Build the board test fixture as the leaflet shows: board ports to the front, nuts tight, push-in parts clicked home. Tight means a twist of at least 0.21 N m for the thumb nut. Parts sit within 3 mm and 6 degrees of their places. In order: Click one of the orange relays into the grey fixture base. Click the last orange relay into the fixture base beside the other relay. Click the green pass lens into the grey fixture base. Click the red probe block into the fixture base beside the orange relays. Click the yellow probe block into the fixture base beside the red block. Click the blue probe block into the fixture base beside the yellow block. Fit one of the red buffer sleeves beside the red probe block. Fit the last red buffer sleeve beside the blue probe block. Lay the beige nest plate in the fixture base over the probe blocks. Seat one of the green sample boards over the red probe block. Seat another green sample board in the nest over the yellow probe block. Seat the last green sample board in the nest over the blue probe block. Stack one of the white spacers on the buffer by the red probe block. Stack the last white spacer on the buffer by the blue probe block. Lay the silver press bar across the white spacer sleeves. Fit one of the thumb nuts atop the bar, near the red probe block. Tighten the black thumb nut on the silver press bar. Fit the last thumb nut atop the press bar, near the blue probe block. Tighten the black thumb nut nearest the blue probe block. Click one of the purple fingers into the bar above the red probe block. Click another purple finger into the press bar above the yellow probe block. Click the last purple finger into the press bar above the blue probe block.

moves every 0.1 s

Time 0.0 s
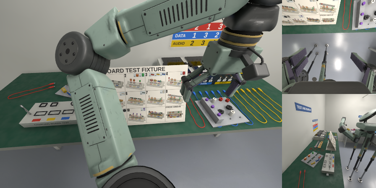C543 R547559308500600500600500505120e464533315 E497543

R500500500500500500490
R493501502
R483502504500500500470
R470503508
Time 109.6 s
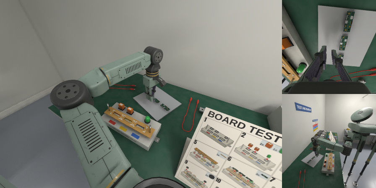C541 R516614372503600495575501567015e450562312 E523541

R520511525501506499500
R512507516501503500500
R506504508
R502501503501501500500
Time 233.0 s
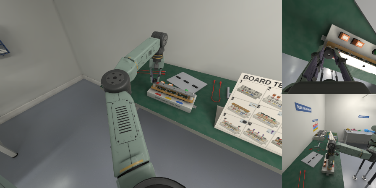C541 R522605405499600501599501485028e479562328 E523541

R501500499499502500509
hold
hold
hold
hold
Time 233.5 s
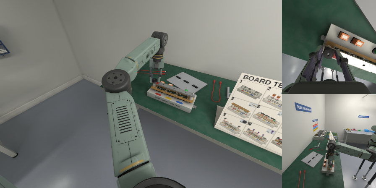C541 R523605405499600500599501483038e479562328 E523541

hold
hold
R500489500
R499477499500498500503
R498466498501492500500
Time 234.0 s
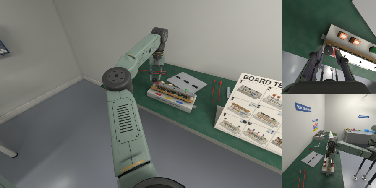C541 R522599405500600500599501486040e480560328 E523541

R495461497500485500503
R494462496500481500500
R494469495500480500500
R495478496500484500500
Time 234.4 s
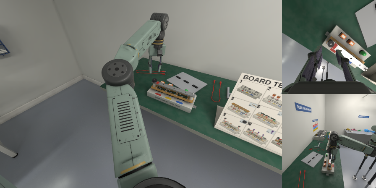C541 R520584403500600501599500512041e482552326 E523541

R496485498500489500500
R498492499500494500500
hold
hold
hold
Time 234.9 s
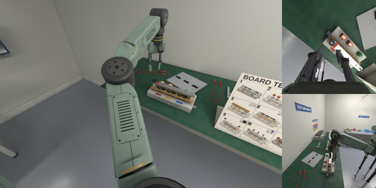C541 R519581403500600501598500520041e482550326 E523541

B501499498
B504496492
B508491483
B513485474
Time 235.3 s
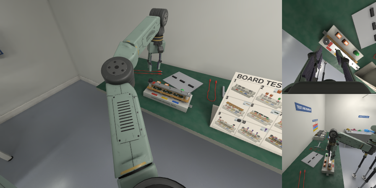C541 R519581403500600501598500520041e480550325 E523541

B517480465
B520475457
B524471450
B526468444
